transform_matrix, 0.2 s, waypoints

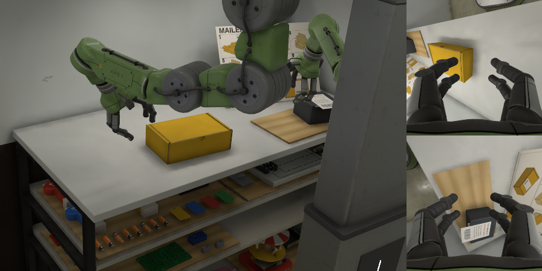R 520 -358 147, 32 -1 -95, 94 -11 32, 59, tips 19 -38 147, 18 38 146, -18 38 146, -18 -37 146. L 503 231 152, 0 -54 -84, -1 84 -54, 59, tips 19 38 146, 18 -38 146, -18 -38 146, -18 38 146. Base. Camera -715 860 826, 73 -51 -45, -54 -84 8
right matrix: 0.111 0.941 0.319 0.520 0.993 -0.114 -0.009 -0.358 0.028 0.318 -0.948 0.147; gripper: 0.059; thumb: 0.019 -0.038 0.147; index: 0.018 0.038 0.146; middle: -0.018 0.038 0.146; ring: -0.018 -0.037 0.146
left matrix: -1.000 -0.008 0.000 0.503 -0.007 0.845 -0.535 0.231 0.004 -0.535 -0.845 0.152; gripper: 0.059; thumb: 0.019 0.038 0.146; index: 0.018 -0.038 0.146; middle: -0.018 -0.038 0.146; ring: -0.018 0.038 0.146
base: 0.000 0.000 0.000

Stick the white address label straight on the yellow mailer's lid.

right matrix: 0.132 0.919 0.372 0.507 0.991 -0.126 -0.041 -0.410 0.009 0.374 -0.927 0.146; gripper: 0.060; ring: -0.018 -0.038 0.146
left matrix: -1.000 -0.008 -0.001 0.503 -0.007 0.845 -0.535 0.231 0.005 -0.535 -0.845 0.151; gripper: 0.060; index: 0.018 -0.037 0.146
